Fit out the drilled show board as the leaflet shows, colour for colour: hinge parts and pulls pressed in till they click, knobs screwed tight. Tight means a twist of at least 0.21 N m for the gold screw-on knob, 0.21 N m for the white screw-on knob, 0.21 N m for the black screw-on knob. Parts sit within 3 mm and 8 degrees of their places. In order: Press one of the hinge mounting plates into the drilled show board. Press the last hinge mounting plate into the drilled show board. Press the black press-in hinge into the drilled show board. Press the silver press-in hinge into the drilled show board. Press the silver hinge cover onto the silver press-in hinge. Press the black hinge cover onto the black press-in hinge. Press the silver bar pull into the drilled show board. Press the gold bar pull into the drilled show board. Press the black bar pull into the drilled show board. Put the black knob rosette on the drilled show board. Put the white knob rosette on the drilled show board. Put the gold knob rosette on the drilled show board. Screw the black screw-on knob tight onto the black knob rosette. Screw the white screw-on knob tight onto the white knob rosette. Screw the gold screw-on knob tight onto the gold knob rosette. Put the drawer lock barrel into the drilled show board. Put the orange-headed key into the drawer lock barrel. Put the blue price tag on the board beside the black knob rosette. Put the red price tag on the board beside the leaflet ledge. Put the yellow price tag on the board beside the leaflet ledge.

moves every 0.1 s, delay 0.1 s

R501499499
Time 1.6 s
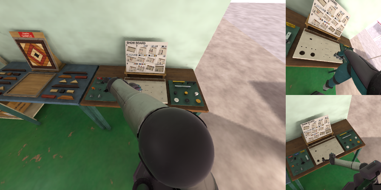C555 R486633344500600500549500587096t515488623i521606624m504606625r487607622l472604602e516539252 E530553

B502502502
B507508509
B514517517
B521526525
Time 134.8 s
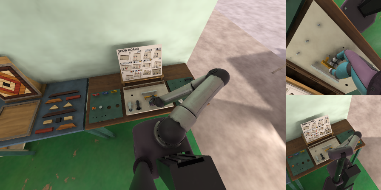C562 R527704357473538588509592463006t515537624i523557625m506557626r490543556l478542550e598597324 E488560

hold
R500500499499500501500
hold
R500501499
R500502499
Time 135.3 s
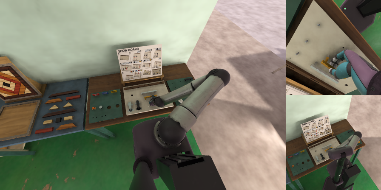C562 R527704357473539588509592462006t515537624i523557625m506557626r490543556l478542550e598597324 E488560

R500503499
R500503499
R500502499
hold
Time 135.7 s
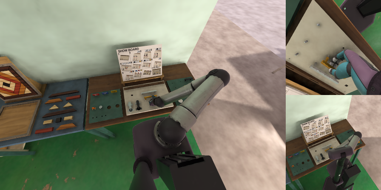C562 R527705357472539588509592462006t515537624i523557625m506557626r490543556l478542550e598598324 E488560

Rt502519493m499487493
R500500499
hold
hold
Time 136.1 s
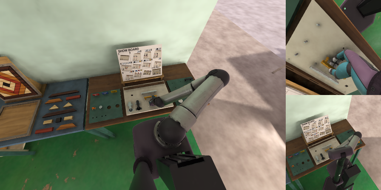C562 R527705357472539588509592462006t515537625i523557625m505557625r490543556l478542550e598598324 E488560

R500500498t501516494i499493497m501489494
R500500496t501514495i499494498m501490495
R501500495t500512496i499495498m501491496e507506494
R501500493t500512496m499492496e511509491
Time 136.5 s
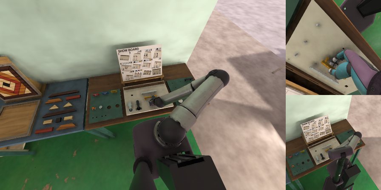C562 R527706356472539588509592462006t515536625i523557625m507556625r490543556l478542550e599599324 E488560

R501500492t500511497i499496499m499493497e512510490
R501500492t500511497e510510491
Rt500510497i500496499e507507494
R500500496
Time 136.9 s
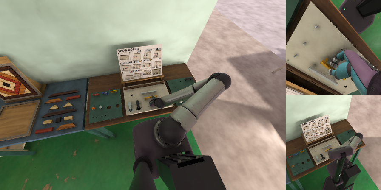C562 R527705355472539588508592462006t515535625i523557625m506555624r490543556l478542550e602602321 E488560

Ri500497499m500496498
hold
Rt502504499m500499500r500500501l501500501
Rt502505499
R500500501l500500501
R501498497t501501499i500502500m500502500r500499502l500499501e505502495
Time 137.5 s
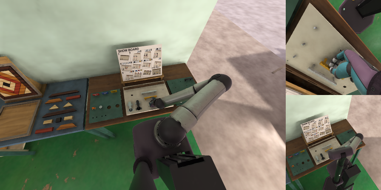C562 R527705354472539588508592462000t514541623i523554624m506552624r490543556l478542551e602603321 E488560

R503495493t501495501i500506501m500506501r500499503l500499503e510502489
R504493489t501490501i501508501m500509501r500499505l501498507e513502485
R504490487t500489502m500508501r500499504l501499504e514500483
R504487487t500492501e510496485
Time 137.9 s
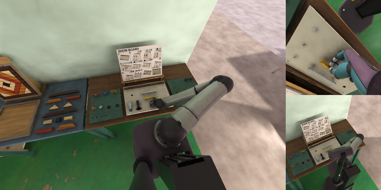C562 R528704352472539588508592462009t515536624i524560625m506559625r490542561l478540556e606603317 E488560

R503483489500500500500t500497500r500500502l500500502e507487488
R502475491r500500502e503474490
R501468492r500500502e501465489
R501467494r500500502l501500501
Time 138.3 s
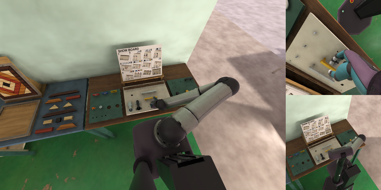C562 R529698349472539588508592461016t515531624i524562625m506562625r490541563l478539558e607597313 E488560

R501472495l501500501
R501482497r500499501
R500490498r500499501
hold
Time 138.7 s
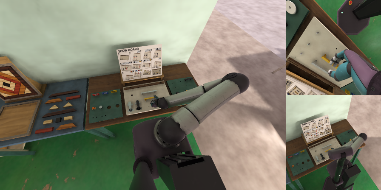C562 R530690347472539588508592461016t515531624i524562625m506562625r490541565l479539559e606588311 E488560

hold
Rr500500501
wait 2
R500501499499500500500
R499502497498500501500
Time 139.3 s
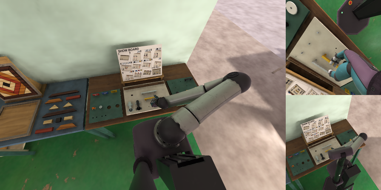C562 R529689347472539588508592461016t515531624i524562625m506562625r490540566l479539560e606588310 E488560

R499504494496501502500
R498506491494503503500
R497508487491505504500
R496509484488506505500e499499501
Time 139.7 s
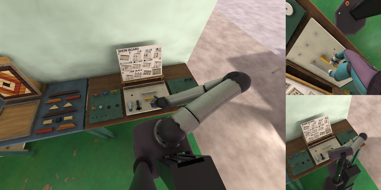C562 R529691345473544586505590456016t515531624i524562625m506562625r490540566l479539560e606588311 E488560

R494510481486507507500e499498501
R493511477483509508500e499498501
R490511474481511510500e497497503
R488510472480512511500e496496504
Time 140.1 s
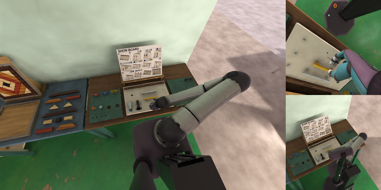C562 R527695338477556579493580441016t515531624i524562625m506562625r490540566l479539560e605587311 E488560

R485508471478514513500e495494504
R482505471477516514500e496495504
R478502471476519515500e496495505
R475498473476521517500
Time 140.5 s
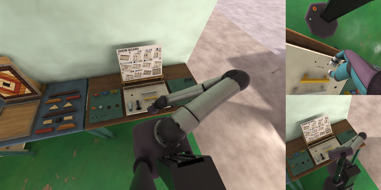C562 R522698328480572567471561426016t515531624i524562625m506562625r490540566l479539560e604586312 E488560

R472494476475524518500
R469490480475526518500
R467487485475529519500e494495505
R466484492476531519500e494496505
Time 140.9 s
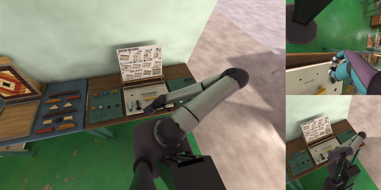C562 R513696321481584550441531426016t515531624i524562625m506562625r490540566l479539560e602585314 E488560

R467482499477533519500e494495505
R468481507478535519500e494496505
R470480515480538518500e495497505
R474481523481540516500e496498504
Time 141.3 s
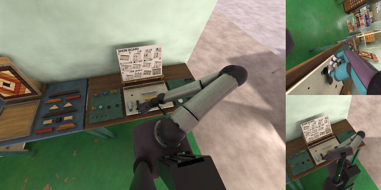C562 R503691321480591536413500451016t515531624i524562625m506562625r490540566l479539560e600582316 E488560

R478482528482540515500e496498504
R484484534482542514500e495497504
R490486540483544512500e495497504
R498490541485543510500e496497503
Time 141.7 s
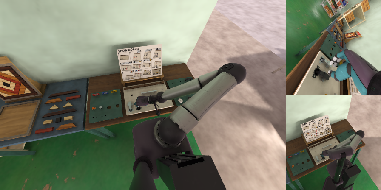C562 R496685331479594526402480495016t515531624i524562625m506562625r490540566l479539560e598581317 E488560

R505494541486543508500e495496504
R511498540487542506500e494496504
R516501538488541504500e493496505
R521503534489539502500e494496504
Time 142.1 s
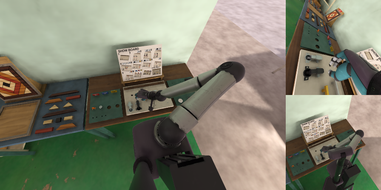C562 R499684344483596520413476543016t515531624i524562625m506562625r490540566l479539560e597580318 E488560

R524505530489537501500e495496503
R527507525490535500500e495496503
R528508520490533498500e494496504
R528508515491531497500e494496504
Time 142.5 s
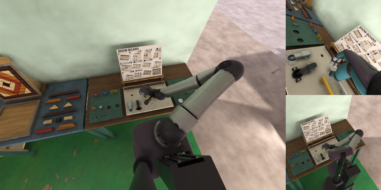C562 R507686353489598514437482576016t515531624i524562625m506562625r490540566l479539560e595579319 E488560

R528508511491528496500e496496503
R526508507492525496500e495496503
R524507504493522496500e495496503
R522506502494519496500e496497503
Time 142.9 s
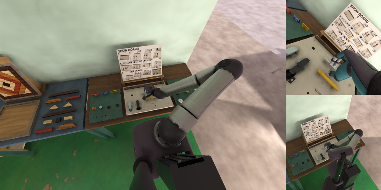C562 R516689356495600506462492592016t515531624i524562625m506562625r490540566l479539560e594578320 E488560

R519505500494516497500e496497502
R515504499495512497500e497498502
R511503498496509498500
R507502498498506498500
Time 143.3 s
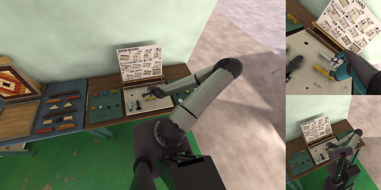C562 R521691356499600501476499597016t515531624i524562625m506562625r490540566l479539560e593578320 E488560

hold
hold
hold
hold
R500509499t500490500i500510500m500510500
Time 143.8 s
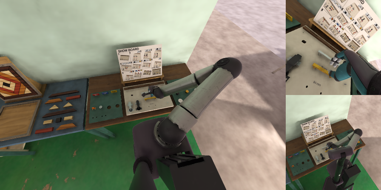C562 R522691356500600500479500598016t515531624i524562625m506562625r490540566l479539560e593578321 E488560

R500518499
R500523499t500492500m500508500
R500521499
R500514498
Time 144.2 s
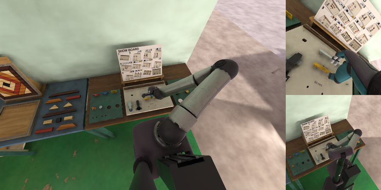C562 R522697356500600500479500598035t515522624i524572625m506572625r490540566l479539560e594584323 E488560

R500507498
hold
hold
hold
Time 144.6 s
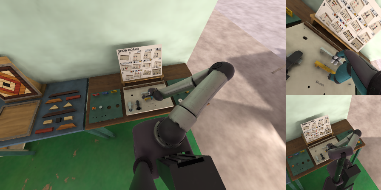C562 R522699356500600500479500598035t515522624i524572625m506572625r490540566l479539560e594586324 E488560

R500508498t500505500i500496500m500495500e503510502
R500515497e505520503
R500518497500501500500i500496500e504523505
R500516498t500503500i499499500m500499500e504520504
